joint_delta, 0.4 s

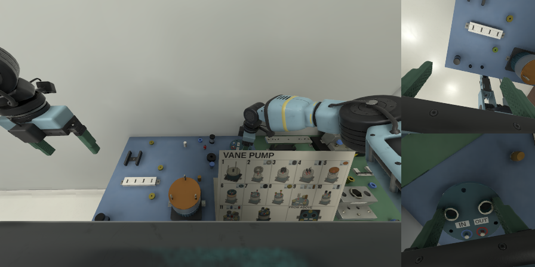R joints 97 24 -123 65 105 -60 144, 549 -220 61, -1 0 -100, -96 28 1, 76. L joints 132 73 -110 126 -74 94 -127, 326 337 324, 0 -2 -100, 3 -100 2, 110. Torso joints 516. Base. Head 0 46. Camera 94 -1 622, 70 0 -72, 0 -100 0

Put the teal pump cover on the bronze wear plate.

R549463517541507460396490 L499499499500500499500500 B500500500
